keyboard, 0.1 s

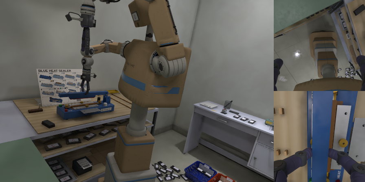R -334 431 1381, -1 100 1, 69 1 -72, 21, tips 0 -18 145, 0 20 146. L -221 74 857, 0 100 0, -36 0 93, 126, tips 0 75 146, 0 -74 147. Base. Camera 600, 4 25 97, 99 -15 0

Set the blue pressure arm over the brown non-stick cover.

R> d4 f2 s4 x15
